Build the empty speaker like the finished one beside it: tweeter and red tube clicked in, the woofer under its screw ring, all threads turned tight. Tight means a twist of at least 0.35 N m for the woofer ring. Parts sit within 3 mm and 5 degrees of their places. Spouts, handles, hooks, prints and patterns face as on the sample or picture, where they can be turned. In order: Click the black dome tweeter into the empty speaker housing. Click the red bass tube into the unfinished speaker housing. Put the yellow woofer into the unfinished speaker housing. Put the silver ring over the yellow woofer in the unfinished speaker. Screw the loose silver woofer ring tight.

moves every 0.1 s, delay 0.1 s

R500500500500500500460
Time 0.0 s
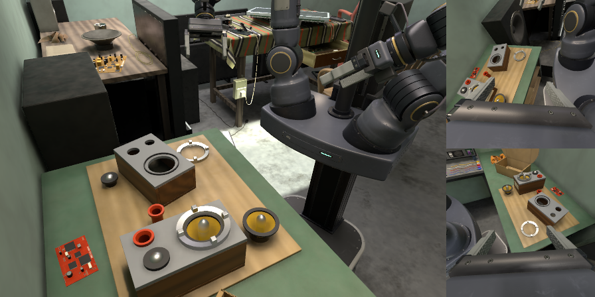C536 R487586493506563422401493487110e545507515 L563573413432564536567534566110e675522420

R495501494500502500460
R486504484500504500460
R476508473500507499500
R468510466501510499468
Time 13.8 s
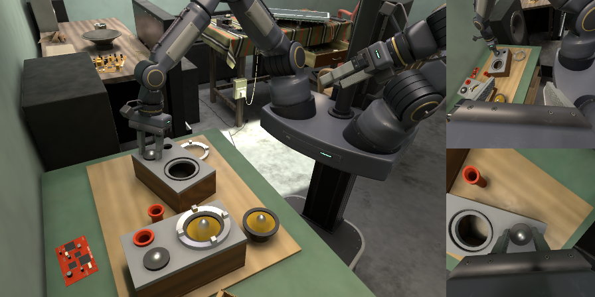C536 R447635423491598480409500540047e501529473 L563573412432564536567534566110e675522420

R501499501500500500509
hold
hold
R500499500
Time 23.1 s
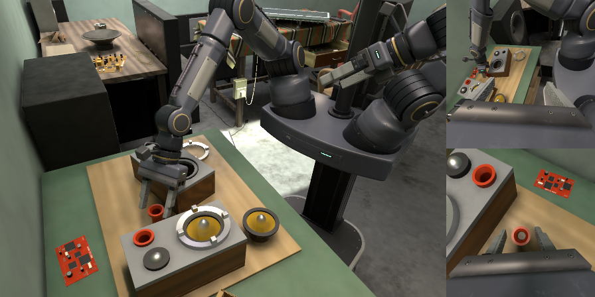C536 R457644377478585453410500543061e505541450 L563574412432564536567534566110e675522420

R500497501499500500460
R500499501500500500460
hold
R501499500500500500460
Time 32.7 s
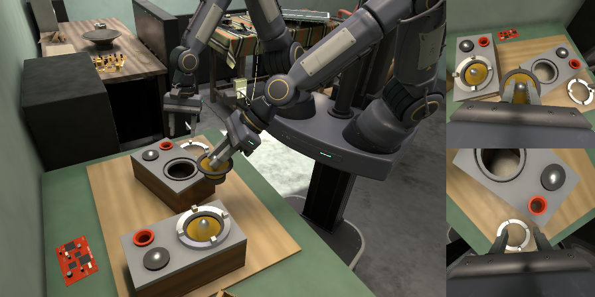C536 R469635449494598482400495506053e512517491 L490616393434574489484501599023e589521400

R512513515510486499500 L461498530500509501500
R510515513510486499500 L463501528500509501500
R507513508507489499500 L474506520500508500500
R504510504505492499500 L485509512500506500500
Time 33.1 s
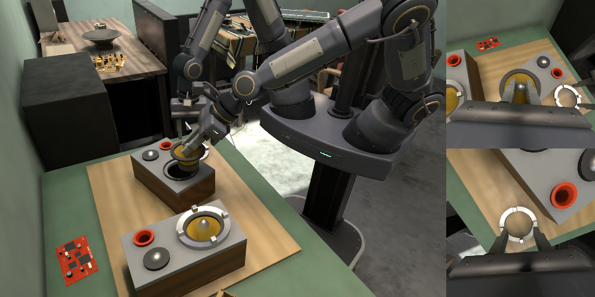C536 R474641455499600495401498484053e510518486 L473616406433574498498500600023e578530396

R502505502503496499500 L495506506500503501500
L500500502
hold
hold
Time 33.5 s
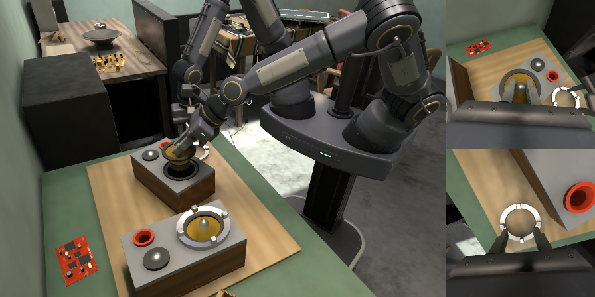C536 R474644457501600500403501476053e508520483 L469619409433574502503500600023e574534395

hold
hold
L503498500
L504498500
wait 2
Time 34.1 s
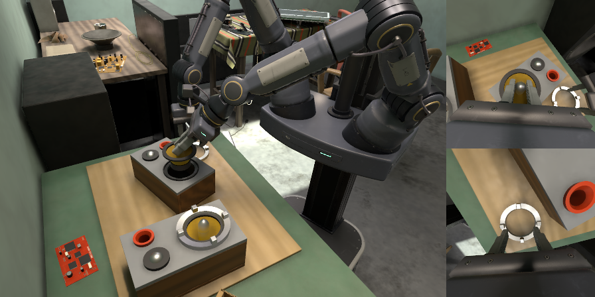C536 R474644456501600500403501477053e508520483 L469619409433574502503500600023e574534395

hold
R502508500 L502508502
R502517500500499501500 L502519503
R502519500 L501525502
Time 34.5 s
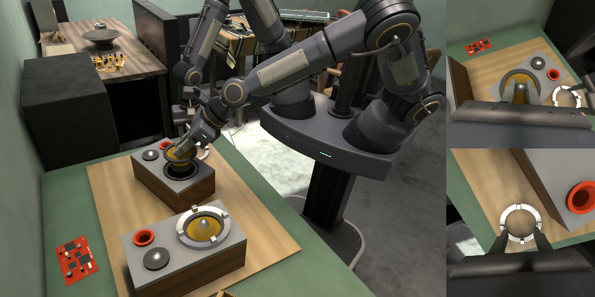C536 R475646456500600500403500477053e508521483 L469622409433574502503500600023e573534395

R502517500 L501524500
R502514500 L502519500
R501512501 L502513500
R501506500 L502507500
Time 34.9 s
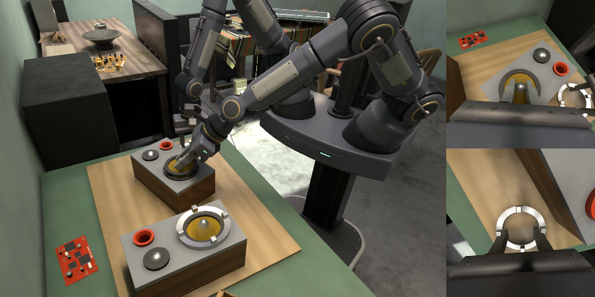C536 R475654456500600500403500476053e504525478 L469632409433574502503500600023e568537400

L502506500
hold
L502500501
hold
